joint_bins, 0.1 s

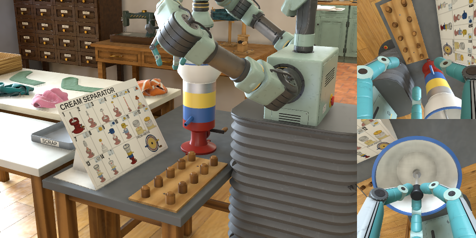R joints 121 12 -79 90 -107 133 1, 399 -3 370, 1 0 -100, -82 -58 -1, 15, tips 0 -15 146, 14 8 146, -13 8 146. L joints 135 49 -94 105 -108 142 18, 371 258 382, 0 0 -100, 98 19 0, 67, tips 0 42 146, 36 -21 146, -36 -21 147. Torso joints 227. Base. Camera -326 1525 675, 45 -84 -32, -88 -47 0

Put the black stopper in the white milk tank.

129 128 128 127 128 129 127 0 128 120 133 138 134 135 118 134 135 128 128 128 128 128 128 128 121 128 128 128 128 128 128 128 128 128 128 128 128 128
